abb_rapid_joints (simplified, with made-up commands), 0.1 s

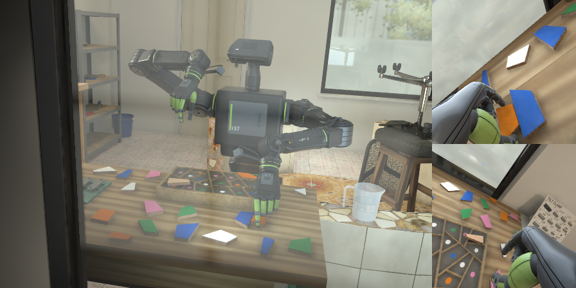R joints 140 45 -102 120 -86 92 -94, 405 -172 243, 0 0 -100, 96 -27 0, 22, tips 15 21 125, 15 72 126, 7 43 74, -10 41 66, -22 39 59. L joints 90 30 -93 79 59 -66 60, 641 146 16, 0 0 -100, -100 -7 0, 36, tips 15 -12 124, 15 -83 126, 6 -44 74, -10 -41 66, -22 -39 60. Torso joints 320. Base. Camera 1759 273 559, -93 -23 -28, -25 97 5
T_ROB_R: MoveAbsJ [139.5,45.5,-102.1,120.4,-85.7,92.0,-93.9], v10, fine, tool0;
T_ROB_R: g_MoveTo 21.8;
T_ROB_R: Set_thumb [15.2,20.8,124.6];
T_ROB_R: Set_index [15.0,72.2,125.6];
T_ROB_R: Set_middle [6.6,43.1,73.8];
T_ROB_R: Set_ring [-9.9,40.7,65.7];
T_ROB_R: Set_little [-21.5,39.4,59.4];
T_ROB_L: MoveAbsJ [90.1,29.9,-93.1,78.6,58.9,-66.0,60.3], v10, fine, tool0;
T_ROB_L: g_MoveTo 36.5;
T_ROB_L: Set_thumb [15.3,-11.6,124.5];
T_ROB_L: Set_index [15.1,-82.6,125.8];
T_ROB_L: Set_middle [6.3,-43.6,74.0];
T_ROB_L: Set_ring [-9.9,-40.5,65.7];
T_ROB_L: Set_little [-21.6,-39.1,59.6];
Set_torso [319.9];
Set_base [0.0,0.0,0.0];

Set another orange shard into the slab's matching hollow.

T_ROB_R: g_MoveTo 21.5;
T_ROB_R: Set_thumb [15.3,20.7,124.6];
T_ROB_R: Set_index [15.3,72.1,125.6];
T_ROB_R: Set_middle [6.6,43.1,73.9];
T_ROB_R: Set_ring [-9.9,40.7,65.0];
T_ROB_R: Set_little [-21.0,39.5,58.6];
T_ROB_L: g_MoveTo 17.9;
T_ROB_L: Set_thumb [15.2,-18.5,124.0];
T_ROB_L: Set_index [15.0,-75.0,125.4];
T_ROB_L: Set_middle [6.4,-43.7,73.6];
T_ROB_L: Set_ring [-10.0,-40.5,65.4];
T_ROB_L: Set_little [-21.0,-39.1,58.7];
Set_base [-0.1,0.1,0.0];
